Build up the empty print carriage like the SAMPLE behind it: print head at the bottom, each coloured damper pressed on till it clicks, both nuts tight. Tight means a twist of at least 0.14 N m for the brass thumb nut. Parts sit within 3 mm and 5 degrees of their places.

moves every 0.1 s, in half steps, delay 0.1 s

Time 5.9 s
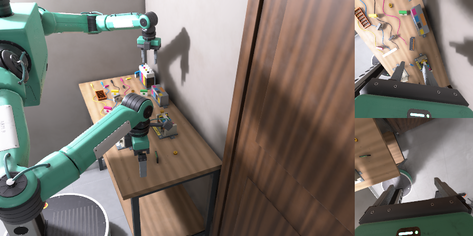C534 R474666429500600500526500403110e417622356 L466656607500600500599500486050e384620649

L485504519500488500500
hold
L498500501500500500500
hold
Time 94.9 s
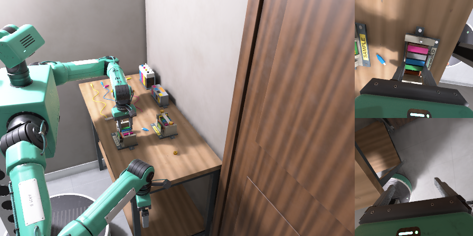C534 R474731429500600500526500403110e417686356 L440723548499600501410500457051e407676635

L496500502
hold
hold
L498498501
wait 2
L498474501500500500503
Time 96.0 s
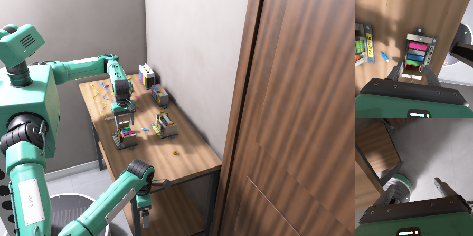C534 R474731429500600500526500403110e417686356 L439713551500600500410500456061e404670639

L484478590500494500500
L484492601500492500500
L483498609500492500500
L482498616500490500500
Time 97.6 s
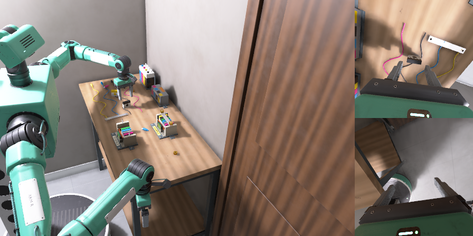C534 R474731430500600500526500403110e417687356 L430720621500600500420500440061e345666662

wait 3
L499498498
hold
L499498498
hold
hold
L496516500
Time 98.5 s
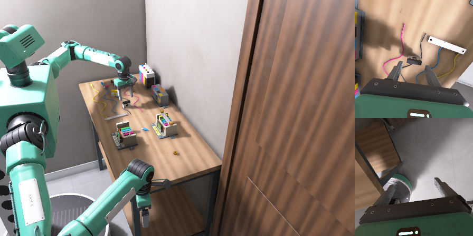C534 R474731430500600500526500403110e417687356 L430720621500600500420500440061e345666662

L496532500501498502500
L496538500
L498532501e506502499
L497520499
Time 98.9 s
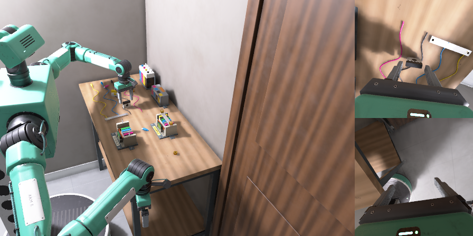C534 R474731430500600500526500403110e417686356 L429728621499600500420499440061e346667662

hold
hold
hold
L498498501500500500460
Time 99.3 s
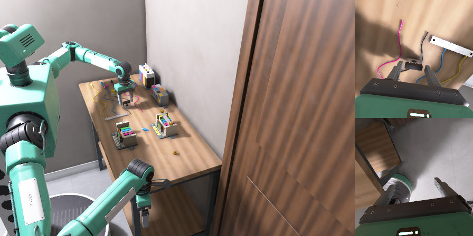C534 R474731429500600500526500403110e417686356 L429728621499600500420500440061e346667662

L498498501500500500460
L498498501500500500460
L499498498500500500490
L499500498502500499490
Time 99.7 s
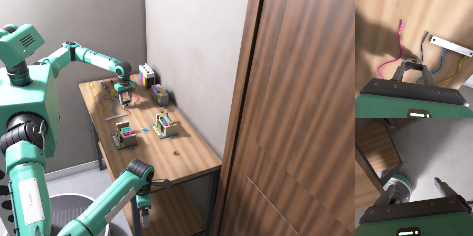C534 R474731430500600500526500403110e417686356 L429728621499600500420499440045e346667662

L497500499501500497490
hold
hold
hold
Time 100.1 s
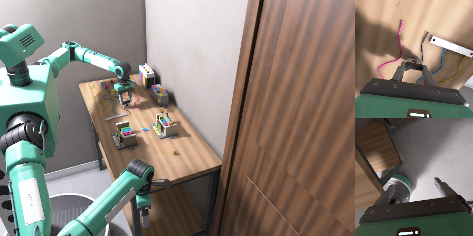C534 R474731429500600500526500403110e417686356 L429728621500600500420500439045e345667662

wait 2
L499472498
L499442498
L501408493
L501390481
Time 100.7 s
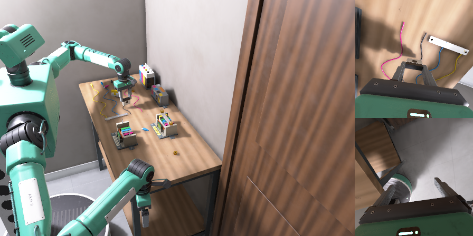C534 R474731430500600500526500403110e417686356 L429718621500600500420501440045e345665662

L505400450498504501500
L511426417498508501500
L514458391500510500500e591494488
L515482379500510500500e600500483
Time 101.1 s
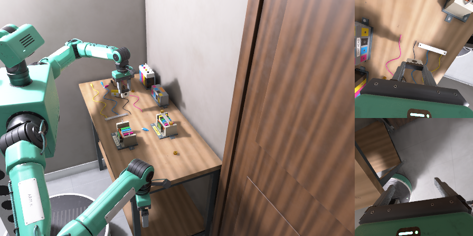C534 R474731430500600500526500403110e417686356 L431702606500600500418500443045e358663661

L514496373498512501500e610504473
L514500373498512501500e614510467
L515500374498510501500e614506460
L514500377499510498500
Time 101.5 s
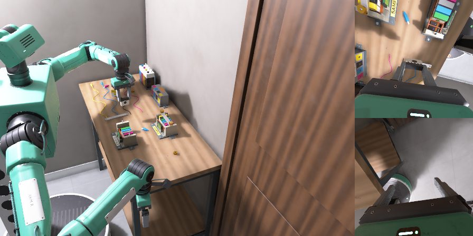C534 R474731429500600500526500403110e417686356 L434702580500600500413500450045e381663654

L514500386499510498500
L511506397499510498500
L509518409498508501500
L505534425498506501500
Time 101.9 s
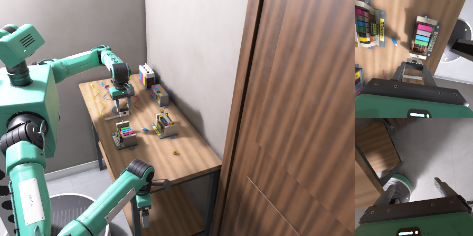C534 R474731429500600500526500403110e417686356 L437703558500600501410500456045e401665642

L503550455
L499560485499502498500
L498556501
L497548504e491520505
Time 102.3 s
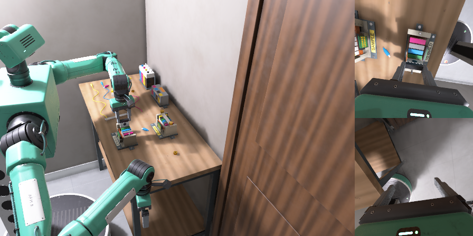C534 R474731429500600500526500403110e417686356 L438715552500600500410500457045e405672638

L498526501
L498508501
hold
hold
hold
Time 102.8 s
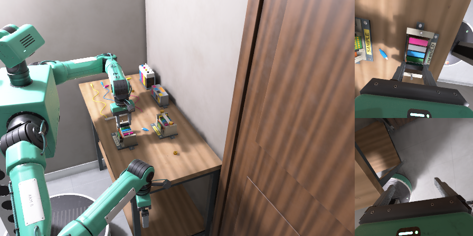C534 R474731429500600500526500403110e417686356 L438718552500600500410500457045e404673638

hold
L497498504
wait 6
L496500502
L499502503501502502500
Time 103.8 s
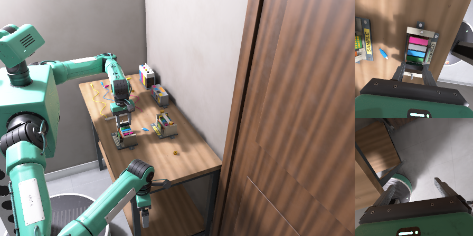C534 R474731429500600500526500403110e417686356 L438718552500600500410500457045e404673639

L499504503
L498506501501500502500
L496510502
L498512501
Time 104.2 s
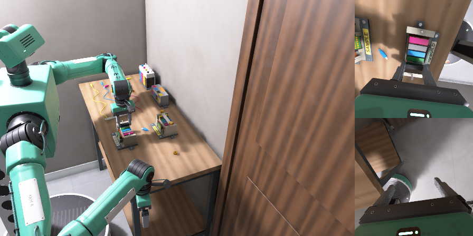C534 R474731429500600500526500403110e417686356 L438719552499600501409499458045e404673638

L498510501
L498510501
L498510501
hold
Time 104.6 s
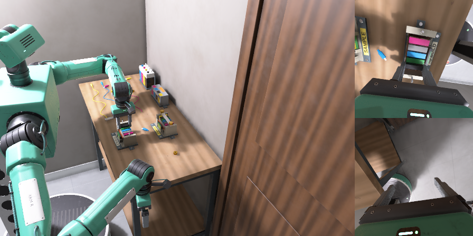C534 R474731429500600500526500403110e417686356 L438722552499600501409499458045e404675638

L496502502
L498500501
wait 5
L496500502
L496506502
L496510502
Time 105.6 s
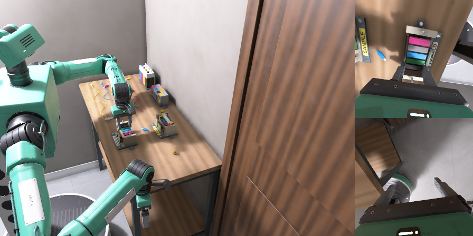C534 R474731429500600500526500403110e417686356 L438722552499600501409500458045e404675638

L498514501
L498518501
L498522501
L496526502
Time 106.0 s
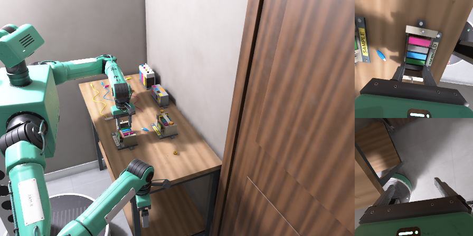C534 R474731429500600500526500403110e417686356 L438723552499600501409500458045e404675638

L499500503
L498500501
L498500501
hold
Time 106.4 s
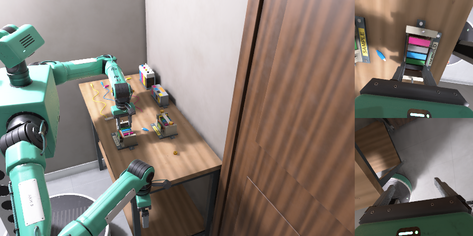C534 R474731429500600500526500403110e417686356 L438723552499600501409499458045e404675638

hold
hold
L498500501500500500513
hold
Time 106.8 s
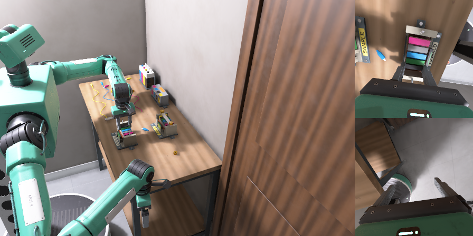C534 R474731429500600500526500403110e417686356 L438723552499600501409499458058e404675638

hold
hold
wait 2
L498472501499500498500
L498446505499500498503
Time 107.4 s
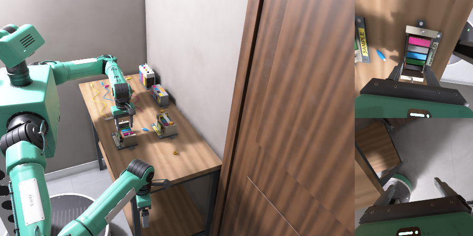C534 R474731429500600500526500403110e417686356 L438721552499600501409499458058e404675638

L492434527499502498500
L482440552499506498500
L475460577500510500500
L470480593500512500500
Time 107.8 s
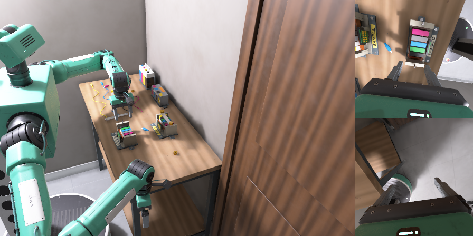C534 R474731429500600500526500403110e417686356 L435710561500600500408500461061e396668645

L465494605500514500500
L462498613500514500500
L462498620501514502500
L460500621501514502500e369482540
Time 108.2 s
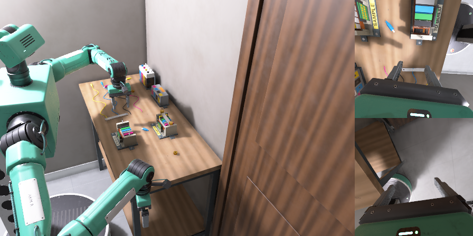C534 R474731429500600500526500403110e417686356 L429709584500600500404500471061e371666657

L460500621502516499500e367478530
L460498621502516499500
L461498623502516499500
L461500623501514502500
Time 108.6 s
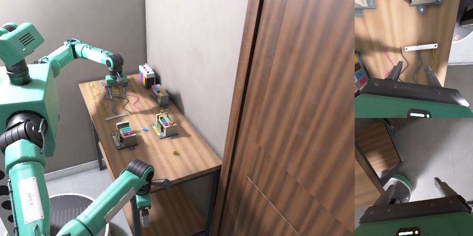C534 R474731430500600500526500403110e417685356 L421709609500600499402500482061e344662662

L461498623503514501500
L460498621502516499500
L461502618502516499500
L462508615501514502500
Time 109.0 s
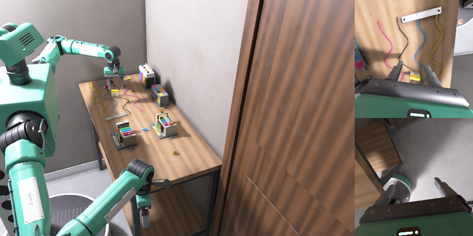C534 R474731430500600500526500403110e417685356 L413709635500600500400500492061e323658661

L467524599501512502500e451496490
L473542582502512499500e464500492
L482550552502508499500
L491544525
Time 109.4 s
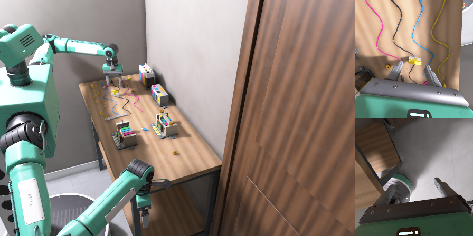C534 R474731430500600500526500403110e417686356 L408718653500600499400500500061e315657659

L497526506
L497508499
hold
hold
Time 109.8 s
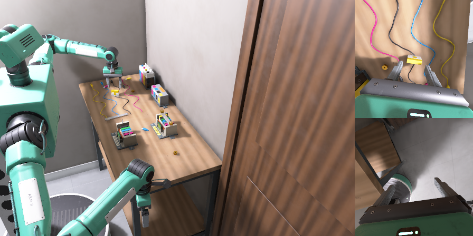C534 R474731430500600500526500403110e417686356 L408720653500600500400500500061e315657659

hold
hold
L501498497
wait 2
L499498498
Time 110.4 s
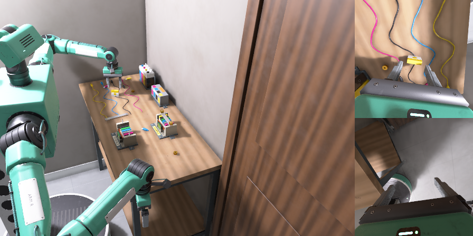C534 R474731430500600500526500403110e417686356 L408720653500600500400500500061e315657659

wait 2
L497516499
L496532500
L496538500
L497532499
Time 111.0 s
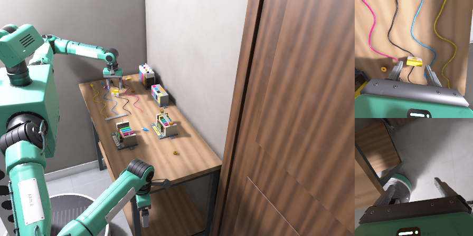C534 R474731430500600500526500403110e417686356 L408725653500600500400500500061e315657659

L499518498
hold
hold
L497498499
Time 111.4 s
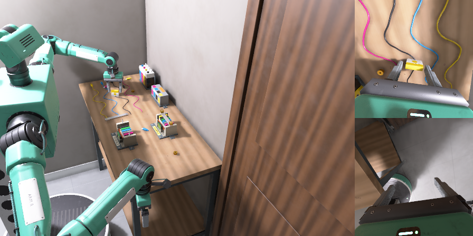C534 R474731430500600500526500403110e417686356 L408728653500600500400500500061e316657659

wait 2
L499498498500498500460
L499498498500498500460
L497498499500500500460
L497498499500502500490
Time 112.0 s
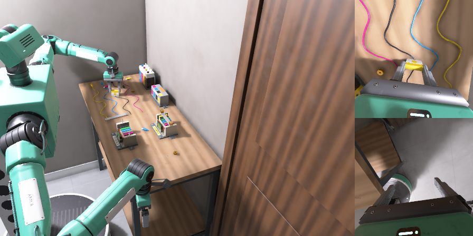C534 R474731430500600500526500403110e417686356 L408728653500600500400500499045e316657659

L497498499500500500490
L499498498500500500490
hold
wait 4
L500474500
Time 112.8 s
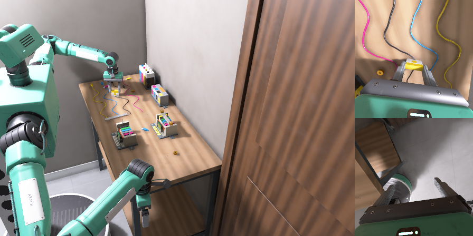C534 R474731430500600500526500403110e417686356 L408728653500600500400500500045e316657659

L499446498
L500414496
L502396487500498500500
L511400460500494500500
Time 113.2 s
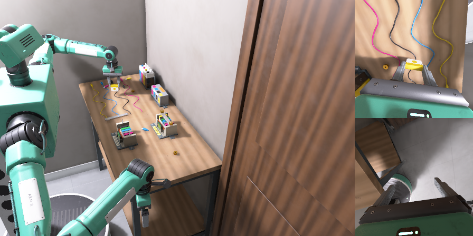C534 R474731430500600500526500403110e417686356 L408713652500600500400500499045e315656659

L521420428500490500500
L530452403500488500500
Re500502500 L534478389498486501500e570510513
L533494383498486501500
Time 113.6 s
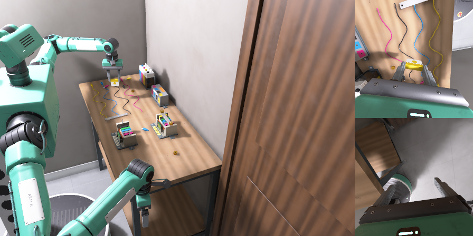C534 R474731430500600500526500403110e417686356 L413702634500600500400500491045e325658661

L533496383499486498500
L532500381497486499500
L535500382497484499500
L535500382498484501500
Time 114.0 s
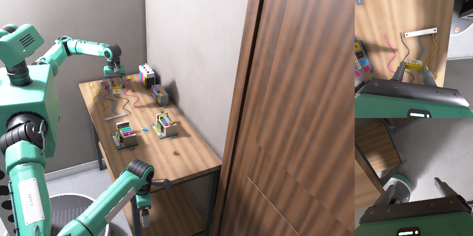C534 R474731430500600500526500403110e417686356 L420701610500600500402500480045e345661662

L533500383500486500500
L533498383499486498500e629508475
L533498383497484499500e626506469
L532498386497484499500e629504457
